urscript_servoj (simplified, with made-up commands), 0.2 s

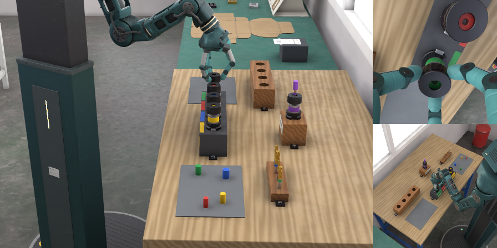R joints 83 16 108 10 -85 167, 155 -426 144, 0 0 -100, -39 92 0, 38, tips 0 -27 151, 23 14 152, -24 14 152. Torso joints 796. Base. Camera -1470 -1361 849, 76 49 -42, 54 -84 -1
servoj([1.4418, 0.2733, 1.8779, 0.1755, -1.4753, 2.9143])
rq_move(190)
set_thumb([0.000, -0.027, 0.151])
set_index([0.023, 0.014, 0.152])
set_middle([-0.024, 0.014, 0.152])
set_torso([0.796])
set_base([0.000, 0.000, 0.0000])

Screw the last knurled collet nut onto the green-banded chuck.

servoj([1.4445, 0.2776, 1.8709, 0.1975, -1.4817, 2.8711])
rq_move(189)
set_thumb([0.000, -0.028, 0.151])
set_index([0.024, 0.014, 0.152])
set_middle([-0.025, 0.014, 0.152])
set_base([0.000, 0.000, -0.0002])
